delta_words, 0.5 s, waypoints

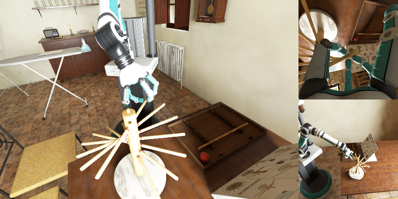R -28 301 454, 41 90 -15, 85 -43 -29, 22, tips 0 -19 132, 108 -35 133, 11 16 133, -11 15 133, -108 -35 133. Base. Camera 589, -4 55 84, 100 7 0

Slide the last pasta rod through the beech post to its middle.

R left 3 up 23 away 18 close 6t500502498i503499498m499498499r501498499l497499497
